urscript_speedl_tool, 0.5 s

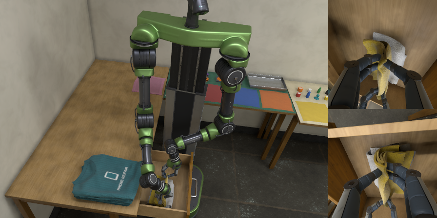R 67 1405 833, 10 98 18, -99 8 12, 3, tips 0 -8 142, 12 13 146, -12 12 146. L 85 1404 981, -34 93 -15, 93 32 -16, 4, tips 0 10 143, 12 -10 145, -12 -12 145. Base. Camera 2113, 3 65 76, 100 -5 0

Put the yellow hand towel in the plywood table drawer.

speedl(in_tool([0.009, -0.028, 0.046, -0.03, 0.00, 0.00]), a=5) # right
rq_move(255) # right
set_thumb([0.000, 0.000, 0.000]) # right
set_index([0.000, 0.000, 0.000]) # right
set_middle([0.000, 0.000, 0.000]) # right
speedl(in_tool([0.008, 0.042, 0.032, -0.08, 0.00, -0.01]), a=5) # left
rq_move(255) # left
set_thumb([0.000, 0.000, 0.000]) # left
set_index([0.000, 0.000, 0.000]) # left
set_middle([0.000, 0.000, 0.000]) # left
set_base([0.000, 0.000, 0.000])
